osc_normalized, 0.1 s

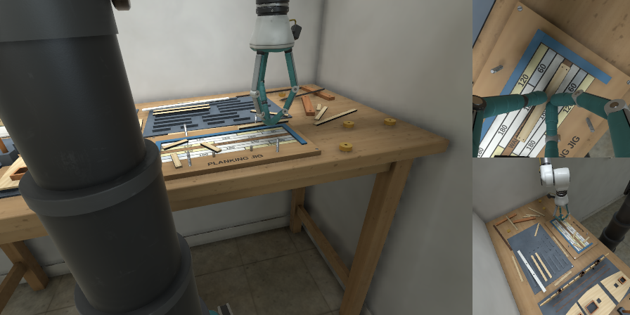R 226 -302 876, 1 1 -100, -100 5 -1, 3, tips 0 -13 199, 5 3 199, -4 3 199. Base. Camera -240 -78 1070, 84 -25 -49, -32 -95 -6

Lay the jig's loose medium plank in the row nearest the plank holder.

[0.038, -0.008, -0.022, -0.002, -0.002, -0.010, 0.94, 0.000, 0.006, 0.000, -0.007, -0.006, -0.003, 0.006, -0.003, -0.003, 0.000, 0.000, 0.000]
